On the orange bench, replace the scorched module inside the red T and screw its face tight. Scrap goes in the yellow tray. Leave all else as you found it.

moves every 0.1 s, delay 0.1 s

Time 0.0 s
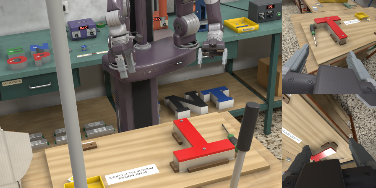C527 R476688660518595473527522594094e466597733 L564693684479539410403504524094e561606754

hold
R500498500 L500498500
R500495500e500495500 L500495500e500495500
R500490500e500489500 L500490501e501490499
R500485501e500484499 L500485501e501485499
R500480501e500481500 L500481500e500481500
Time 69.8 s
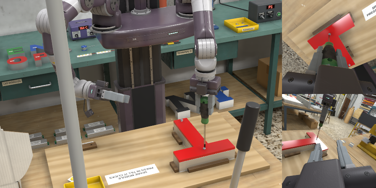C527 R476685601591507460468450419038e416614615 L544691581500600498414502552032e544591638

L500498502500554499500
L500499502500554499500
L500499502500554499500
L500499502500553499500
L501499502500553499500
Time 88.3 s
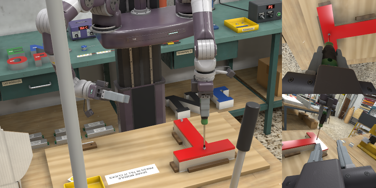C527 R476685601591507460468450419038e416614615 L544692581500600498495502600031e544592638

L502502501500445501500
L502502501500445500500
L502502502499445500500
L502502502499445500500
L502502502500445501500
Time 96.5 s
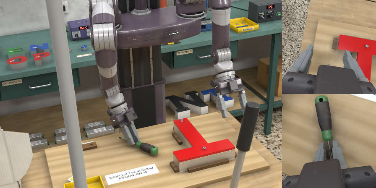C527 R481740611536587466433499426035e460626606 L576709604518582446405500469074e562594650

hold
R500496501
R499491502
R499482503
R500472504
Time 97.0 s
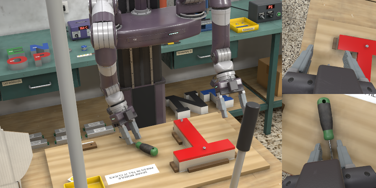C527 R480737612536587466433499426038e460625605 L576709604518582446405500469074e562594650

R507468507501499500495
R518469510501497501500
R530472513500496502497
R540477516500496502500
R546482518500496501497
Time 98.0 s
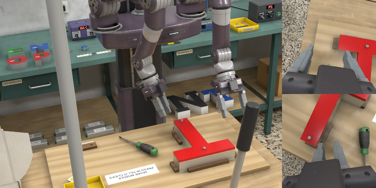C527 R516716625538588471441498419024e505600626 L576709604518582446405500469074e562594650

R537501513500496498500
R525502510
R514501506
hold
hold
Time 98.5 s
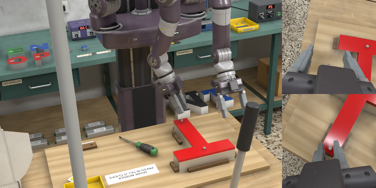C527 R531717631541587472444499417024e517599639 L576709604518582446405500469074e562594650

hold
hold
hold
R498499500
hold
hold
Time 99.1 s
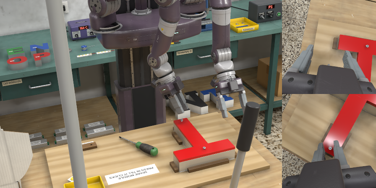C527 R530717631541587472445500417024e517599639 L576709604518582446405500469074e562594650

hold
R499503501
R499508501500500499500
R499513501
R500516501
R500516501
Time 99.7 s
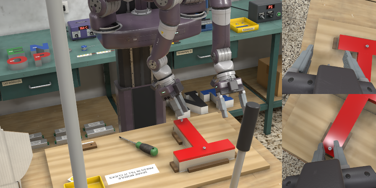C527 R530720631541587473445500417024e517603638 L576709604518582446405500469074e562594650

R499513501
R499509501
R499505501499500499500
R499502501
R499500501500500500500
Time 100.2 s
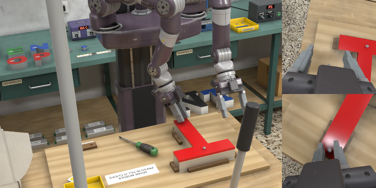C527 R531727631542586472445500417024e518610638 L576709604518582446405500469074e562594650

hold
R499499501500500500476
hold
hold
hold
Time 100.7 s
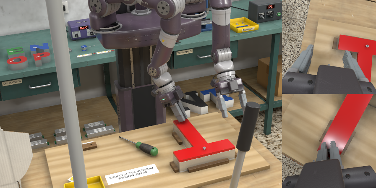C527 R531727631542586472445500417010e518610638 L576709604518582446405500469074e562594650

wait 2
R499497501
R499495501
R499494501
R499494501
R499495500
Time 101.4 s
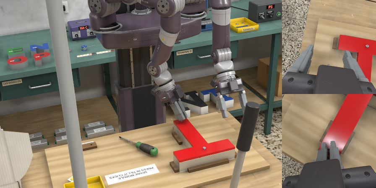C527 R531725631542586472445500417010e518609638 L576709604518582446405500469074e562594650

hold
hold
hold
R499495501
R498489501
R492484499500502500500
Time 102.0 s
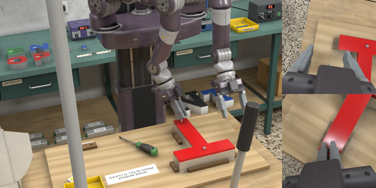C527 R531723631542586472445500417010e518607638 L576709604518582446405500469074e562594650

R483481497500504500500
R469484493500508500500
R458489490500512500500e482498476 Le500500501
R450493488500515500500
R447496487499517500500
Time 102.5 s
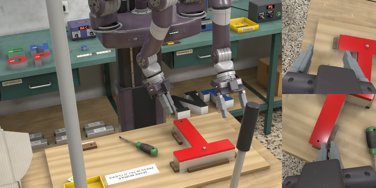C527 R516716627538587467434501425010e511601632 L576709604518582446405500469074e562594650

R445498487499519500500
R445499487500520500500
R445500487500522500500
R444501487499523501500
R444503488499524501500
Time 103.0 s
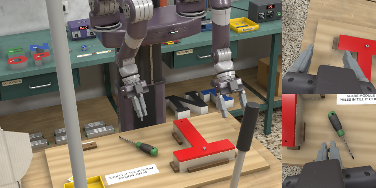C527 R484715619522586455409501458010e485606613 L576709604518582446405500469074e562594650

R445504488500524500500
R445505488500524500500
R444506488500524501500
R444508488500524501500e442505494
R445509488500523501500e444504498
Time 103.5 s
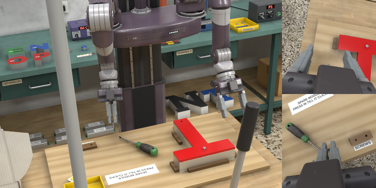C527 R457718613503587450400501496010e458609607 L576709604518582446405500470074e562594650

R446510489500522501500e447502502
R448510490500520501500
R457513492500516501500
R468515494500512500500
R482514497500507500500
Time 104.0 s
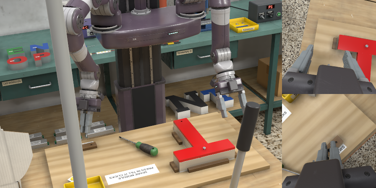C527 R431725608486587452405501530010e431611609 L576709604518582446405500469074e562594650

R493510499
R498505500500501501500
hold
hold
hold
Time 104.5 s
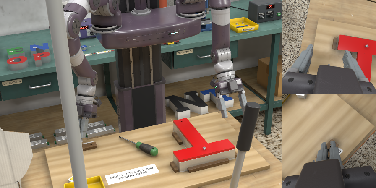C527 R428729607483587453406500534010e427615610 L576709603518582446405500469074e562594650

hold
R501499501
R502498502
R502498502
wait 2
R499501500
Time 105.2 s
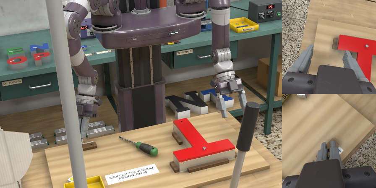C527 R428728607483587453406500534010e428615610 L576709604518582446405500469074e562594650

R499504499
R498507498
R498508498
R498507498
R499507500
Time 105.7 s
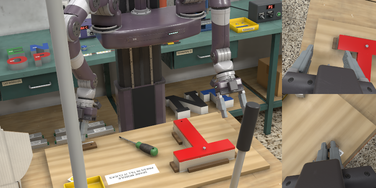C527 R427732605483587453406500534010e427618610 L576709604518582446405500469074e562594650

R500507501
R501506501
R501505501
R501505501
hold
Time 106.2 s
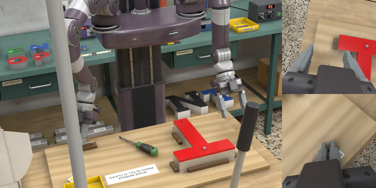C527 R427736605483587453406500534010e427622610 L576709604518582446405500469074e562594650

R500500501
hold
hold
R500499501500500500513
hold
hold
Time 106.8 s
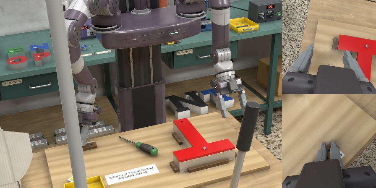C527 R427736605483587453406500534023e427622610 L576709604518582446405500469074e562594650

hold
R501498501
R501493501
R502487501
R508480500500497500500
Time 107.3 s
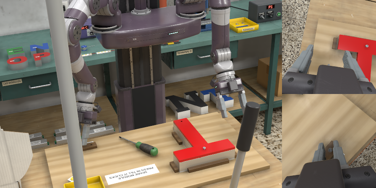C527 R427735605483587453406500534023e427621610 L576709603518582446405500469074e562594650

R517476498500494500500
R531478494500489500500
R543482491500485500500
R550485490500482500500
R553488490500481500500
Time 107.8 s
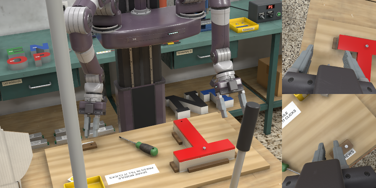C527 R442724602492587451401500516023e440611607 L576709604518582446405500469074e562594650

R553490489499480500500
R554490489499481500500
R554491490500482499500
R554492490500482499500
R554493490500483499500
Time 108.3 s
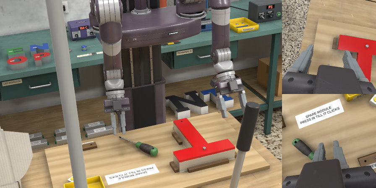C527 R471719596508587451402500483023e466603607 L576709604518582446405500469074e561594650

R554494489500484499500
R554494489500485500500
R553495489500486500500
R553496490500487499500
R553497490500488499500
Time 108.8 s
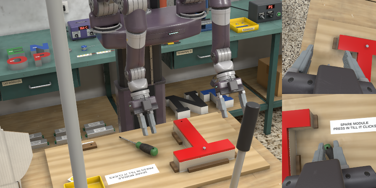C527 R500716589521587455410499457023e486598613 L576709604518582446405500469074e561594650

R553498489500489499500
R553499489500489500500
R552499490500490500500
R552499490500491499500
R549501490500492499500
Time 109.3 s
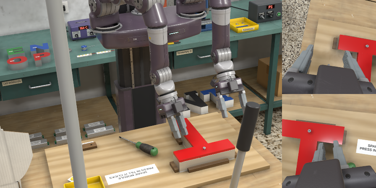C527 R528716584530587460420499440023e499598619 L576709604518582446405500469074e561594650

R544502491500493500500
R533501493500495500500
R521500495500497499500
R510499498
hold
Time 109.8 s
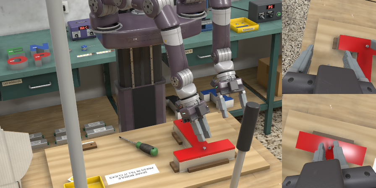C527 R547717580533587463426500433023e507604623 L576709604518582446405500469074e561594650

hold
hold
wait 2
R498499500
hold
hold
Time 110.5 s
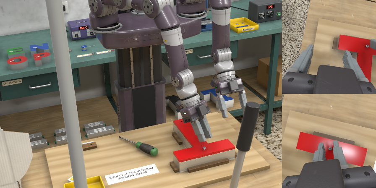C527 R547717579534587463426500433023e507604622 L576709604518582446405500469074e562594650

hold
R499503502
R499508502
R500512502
R500515502500500501500
R500515502
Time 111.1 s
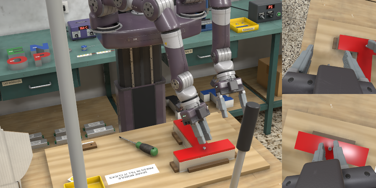C527 R547721580534587463426500433023e507609622 L576709604518582446405500469074e562594650

R499513502
R499508501
R499504501
R499502501
hold
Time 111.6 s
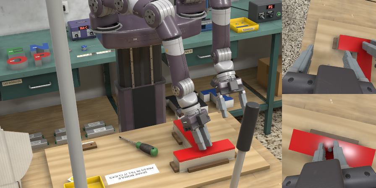C527 R547726580533587463426500433023e508613622 L576709604518582446405500469074e562594650

hold
R499499501500500500477
hold
hold
hold
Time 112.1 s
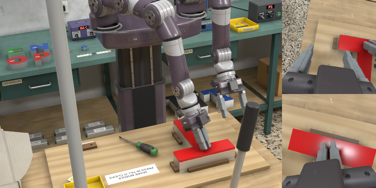C527 R547727580533587463426500433010e508614622 L576709604518582446405500469074e562594650

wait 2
R499496500
R499494500
R499493501
R499494501
R500495501
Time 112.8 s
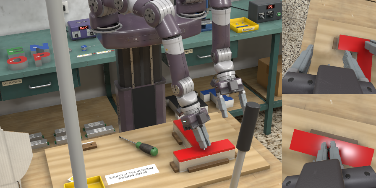C527 R547725580533587463426500433010e508612622 L576709604518582446405500469074e562594650

hold
hold
hold
R499494501
R498489501
R492484503
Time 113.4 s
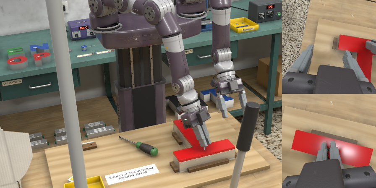C527 R547723580533587463426500433010e508610623 L576709604518582446405500469074e562594650

R484481505500502500500
R471483508500504500500
R459488511500505500500
R451493513500507500500
R448496513500508500500 L498499500
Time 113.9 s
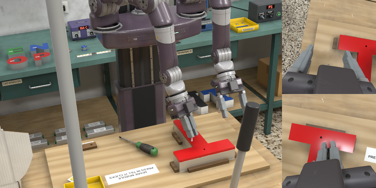C527 R534715584531587461422500437010e503600622 L576709604518582446405500469074e562594650

R446498514500509500500 L493500498
R446498514500509500500 L485502496
R446499514500510501500 L473505492
R446500514500511501500 L462507488
R446502514500512500500 L455508486
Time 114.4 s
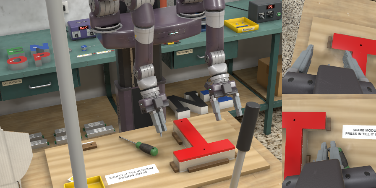C527 R505714591524587457413500451010e491595617 L568711601518582446405500469074e556595649

R446503514500513500500 L452508485
R446504514500514501500 L453508485
R447504514499515501500 L458508487
R447505515499517500500 L469506491
R447506515500518500500 L480503494
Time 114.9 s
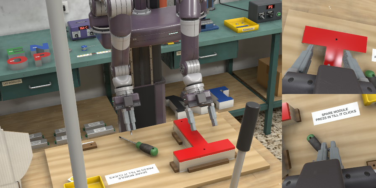C527 R477716598513587452403500474010e474599611 L544716593518582446405501469074e537601644

R447507515500518501500 L491501498
R447508515500519501500
R448509515500520501500
R450510514500519501500
R459513513500516501500e459522494 Le501500501
